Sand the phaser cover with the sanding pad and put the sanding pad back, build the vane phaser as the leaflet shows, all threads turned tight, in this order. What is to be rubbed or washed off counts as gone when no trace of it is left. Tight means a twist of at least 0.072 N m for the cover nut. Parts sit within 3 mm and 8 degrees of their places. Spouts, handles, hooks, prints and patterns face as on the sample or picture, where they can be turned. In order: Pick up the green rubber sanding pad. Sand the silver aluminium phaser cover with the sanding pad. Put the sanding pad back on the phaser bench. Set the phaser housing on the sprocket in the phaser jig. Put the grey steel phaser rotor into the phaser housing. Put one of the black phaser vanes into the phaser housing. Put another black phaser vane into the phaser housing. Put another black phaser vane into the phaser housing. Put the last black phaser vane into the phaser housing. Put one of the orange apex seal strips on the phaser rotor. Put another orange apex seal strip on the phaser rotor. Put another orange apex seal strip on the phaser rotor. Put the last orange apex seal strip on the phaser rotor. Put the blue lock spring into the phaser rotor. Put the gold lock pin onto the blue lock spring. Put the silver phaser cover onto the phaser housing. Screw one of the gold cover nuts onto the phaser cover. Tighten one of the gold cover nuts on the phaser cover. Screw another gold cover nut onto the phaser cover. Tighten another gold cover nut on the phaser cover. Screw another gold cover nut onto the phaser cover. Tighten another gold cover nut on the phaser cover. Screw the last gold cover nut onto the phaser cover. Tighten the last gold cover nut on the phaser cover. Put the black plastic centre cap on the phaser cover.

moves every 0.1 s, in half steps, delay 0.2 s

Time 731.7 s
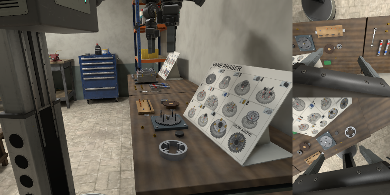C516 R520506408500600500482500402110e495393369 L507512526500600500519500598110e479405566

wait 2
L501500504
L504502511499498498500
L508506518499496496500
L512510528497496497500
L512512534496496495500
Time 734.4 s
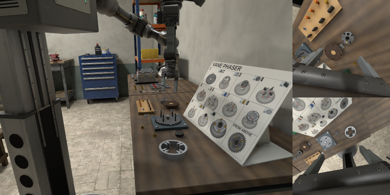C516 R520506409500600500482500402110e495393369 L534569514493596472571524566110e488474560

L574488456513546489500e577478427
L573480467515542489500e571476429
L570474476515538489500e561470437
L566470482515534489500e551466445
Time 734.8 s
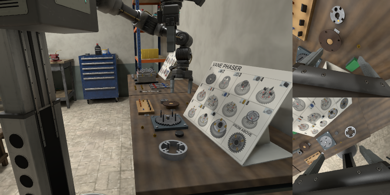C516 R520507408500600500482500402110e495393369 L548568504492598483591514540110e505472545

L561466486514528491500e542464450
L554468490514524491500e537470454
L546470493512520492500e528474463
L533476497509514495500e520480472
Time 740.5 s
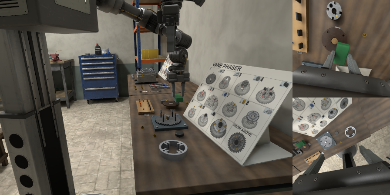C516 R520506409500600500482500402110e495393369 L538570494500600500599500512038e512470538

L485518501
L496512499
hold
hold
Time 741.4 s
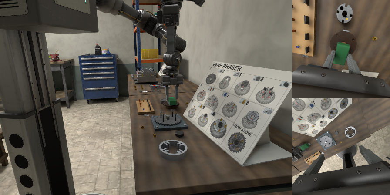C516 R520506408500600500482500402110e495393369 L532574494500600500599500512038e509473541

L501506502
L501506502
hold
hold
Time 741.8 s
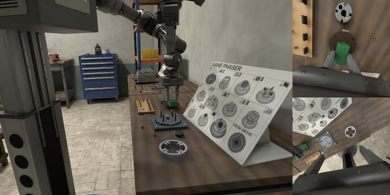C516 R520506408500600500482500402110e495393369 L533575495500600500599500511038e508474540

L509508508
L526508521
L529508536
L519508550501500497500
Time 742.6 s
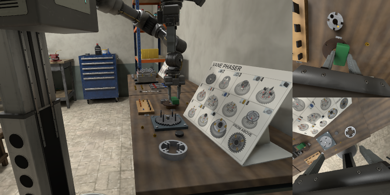C516 R520507408500600500481500402110e495393368 L536576503501600500599499511039e507473544

L459508474
L479508457
L502508451
L526506457
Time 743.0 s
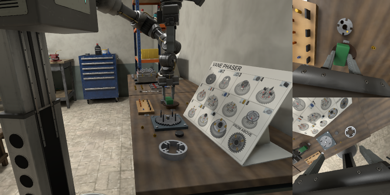C516 R520506409500600500482500402110e495393369 L528576502501600501599499511039e503473547

L543506479
L550508504
L540508531
L522508547
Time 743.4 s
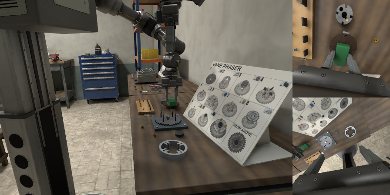C516 R520506408500600500482500402110e495393369 L533576496500600500599500510038e507475541

L497508552
L470508542
L452508521
L446508495
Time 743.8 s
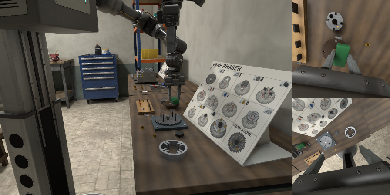C516 R520507408500600500481500402110e495393368 L536577503501600500599499511038e506474543

L457508473
L479508457
L503508453
L528508459
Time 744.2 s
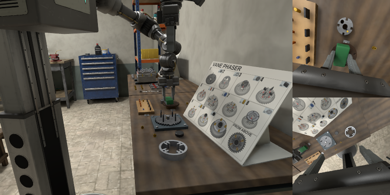C516 R520506409500600500482500402110e495393369 L528577502501600501599499511038e503474547

L543508479
L551508502
L543506526
L522506547
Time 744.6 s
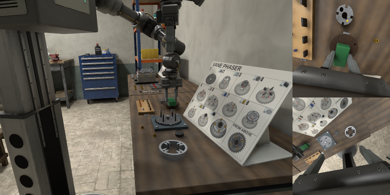C516 R520506408500600500482500402110e495393369 L532577496500600501599500511039e507476541

L494506551
L469508545
L454508520
L448508497
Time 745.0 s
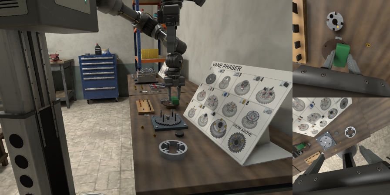C516 R520507408500600500481500402110e495393368 L536578503501600500599499511038e506475544

L461508473
L479508457
L504508450
L527508457
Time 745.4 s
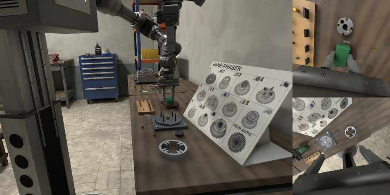C516 R520506409500600500482500402110e495393368 L528578502501600501599499511039e503475547

L543508479
L553506501
L539506529
L518506547
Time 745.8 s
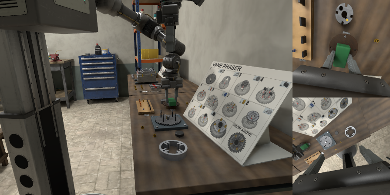C516 R520506408500600500482500402110e495393369 L533578496500600500599500511038e506477541

L493506549
L469506540
L453506518
L447508495
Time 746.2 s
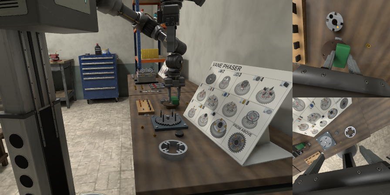C516 R520506408500600500481500402110e495393368 L536578503500600500599500511038e505476543

L457508473
L478508455
L502508451
L527506457
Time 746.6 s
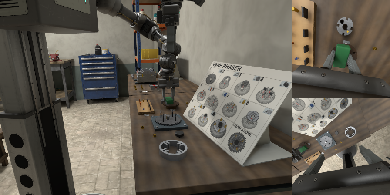C516 R520506409500600500482500402110e495393368 L528579502501600501599499511039e502476547

L535506471
L523506486
hold
hold
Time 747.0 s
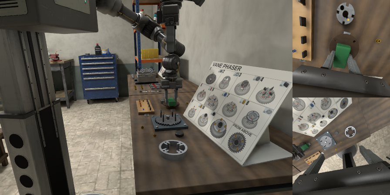C516 R520506408500600500482500402110e495393369 L532579495500600501599500511038e506478541

L504502499497500499500
L503498497497498499510
L501498497497498499509
hold
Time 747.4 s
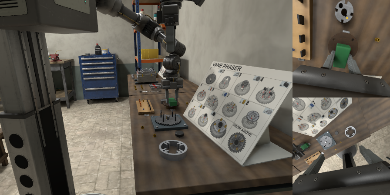C516 R520506409500600500482500402110e495393369 L532579495500600500599500511038e506478540

L499498503500500500500
hold
L500494500
L500488500
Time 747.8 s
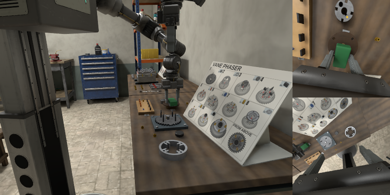C516 R520506408500600500482500402110e495393368 L533579495500600499599500511047e506478541

L500484500
L500484500
hold
hold
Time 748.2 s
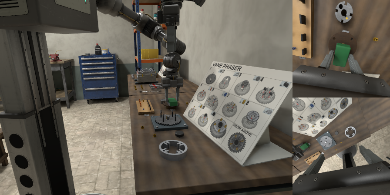C516 R520506408500600500482500402110e495393369 L533577495500600499599500512047e506477541

hold
L500500500500500500460
L500500500500500500460
L500500500500500500460
L499500498500500500460
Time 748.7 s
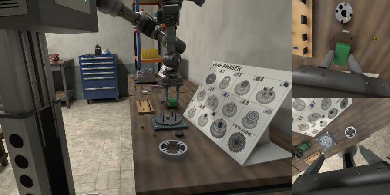C516 R520507408500600500482500402110e495393369 L533576495500600499599500511047e506477542

L499500498500500500490
L500500500500500500490
L500500500500500500490
L500500500500500500490
hold
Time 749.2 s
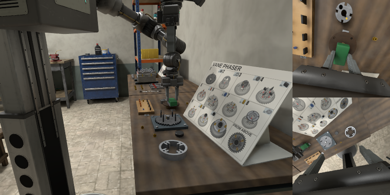C516 R520507408500600500482500402110e495393369 L533576495500600499599500511038e506477542

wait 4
L508504506
L525512517503502501500
L530516532
L521514548
L497510554
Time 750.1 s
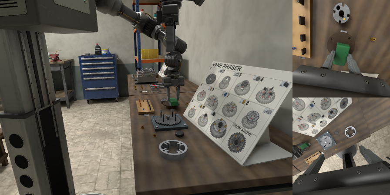C516 R520506408500600500482500402110e495393369 L535576496499600500599501510039e506476541

L473510550
L454510526
L446510502
L457510474
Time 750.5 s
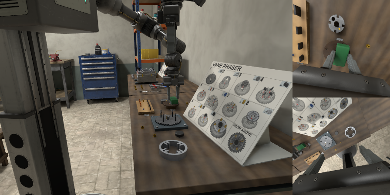C516 R520507408500600500481500402110e495393368 L534576504501600500599499511039e504475545

L474508456
L502508451
L528508459
L545508476
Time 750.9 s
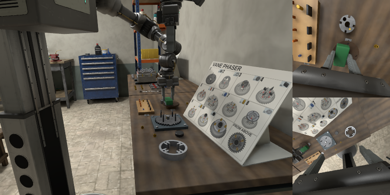C516 R520506409500600500482500402110e495393369 L528577499501600501599499511039e502477546

L551508502
L541508526
L520506546
L494506551
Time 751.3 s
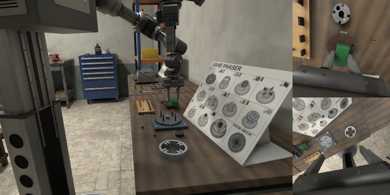C516 R520506408500600500482500402110e495393369 L535577497499600500599501510039e506478541

L470508542
L454508520
L446508497
L457508473
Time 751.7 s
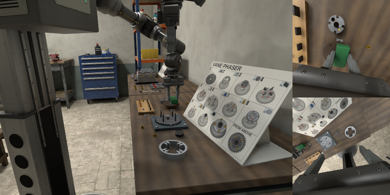C516 R520506408500600500481500402110e495393368 L534577504501600500599499511039e503476545

L477508457
L503508453
L527508457
L542506475
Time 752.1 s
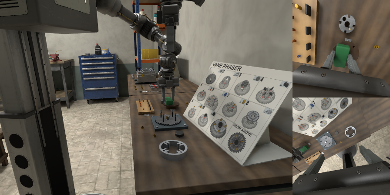C516 R520506409500600500482500402110e495393369 L528578500501600501599499511039e502478546

L551506502
L541506526
L518506547
L493508549
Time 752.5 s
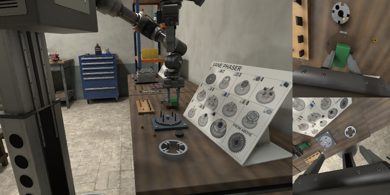C516 R520506408500600500482500402110e495393369 L535578497499600500599501510038e506479540

L468508543
L453508522
L446508497
L457508474
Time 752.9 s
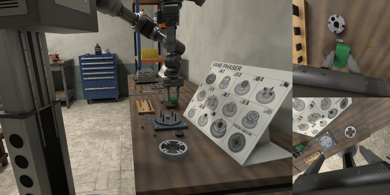C516 R520506408500600500481500402110e495393368 L534578504501600500599499511039e503477545

L477508457
L502508451
L527508457
L534506469
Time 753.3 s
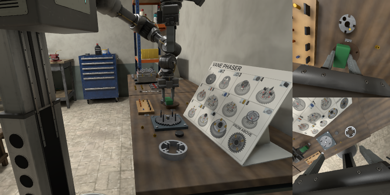C516 R520506409500600500482500402110e495393369 L528579499501600501599499511039e501479546

L525506485
hold
hold
hold
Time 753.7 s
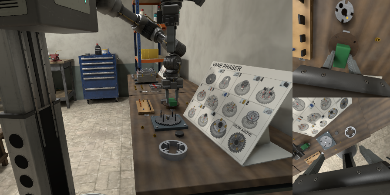C516 R520506408500600500482500402110e495393369 L532579495499600500599501511038e505480540

L502502499
L502500499499498498510
L502498499499498498509
hold
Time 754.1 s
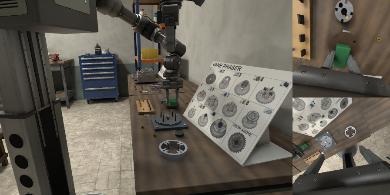C516 R520506408500600500482500402110e495393369 L532579495500600500599500511038e505480540

L498498501
L498498501
L498494501
L500488500
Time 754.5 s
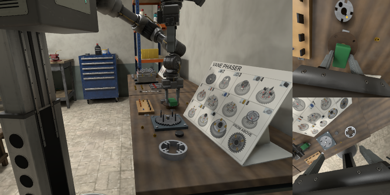C516 R520506408500600500482500402110e495393368 L533579495500600500599500511047e505480541

L500484500
L500486500
L500490500
hold
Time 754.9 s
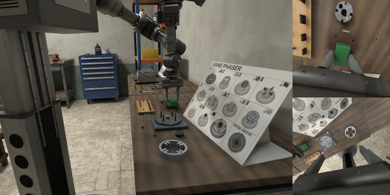C516 R520506408500600500482500402110e495393369 L533577495500600500599500511047e505479541

hold
L499502498500500500460
L499500498500500500460
L500500500500500500460
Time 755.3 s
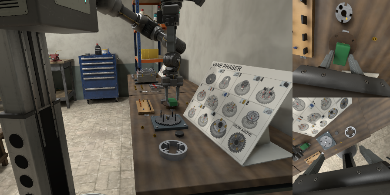C516 R520506408500600500482500402110e495393369 L533576495500600500599500511047e505478542

L500500500500500500490
L500500500500500500490
L500500500500500500490
L500500500500500500490
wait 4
L508504506
L525512519
L531518534503500501500
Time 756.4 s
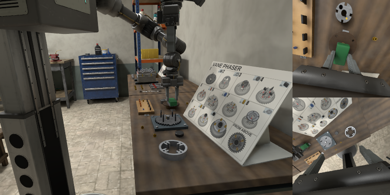C516 R520506408500600500482500402110e495393369 L533576495500600500599500511038e505479542

L519514549
L497510552
L471508546
L453510524
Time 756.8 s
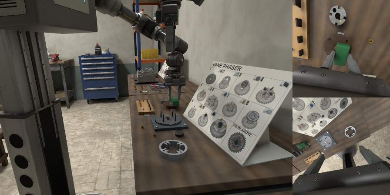C516 R520506408500600500482500402110e495393369 L536576499500600500599500511039e505478542

L446510497
L455510473501502502500
L476508455
L503508453
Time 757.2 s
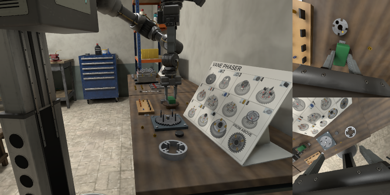C516 R520507409500600500482500402110e495393368 L531576504501600500599499512038e500477548

L528508459
L543508479
L549508502
L538508525
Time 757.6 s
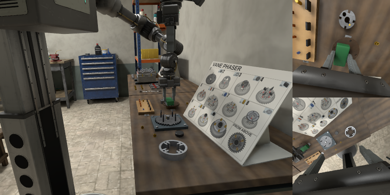C516 R520506409500600500482500402110e495393369 L530577497500600501599500511039e503479543

L518508547
L492508551
L469508545
L453508522
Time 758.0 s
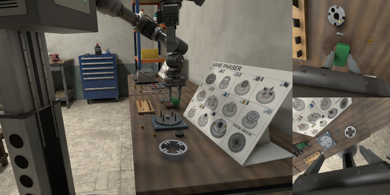C516 R520506408500600500482500402110e495393369 L537577499500600500599500511039e505479542

L446508497
L459508472
L476508453
L502508451
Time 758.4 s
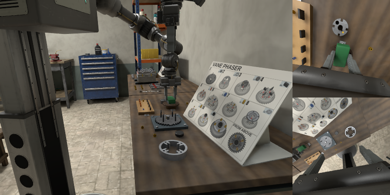C516 R520506408500600500481500402110e495393368 L531577504502600500599498511038e500478548

L527508457
L543508477
L549506502
L541506526
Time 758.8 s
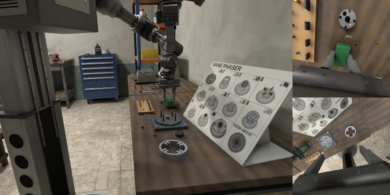C516 R520506409500600500482500402110e495393369 L530578497500600501599500511039e503481543

L522506545
L494508551
L469508545
L451508523
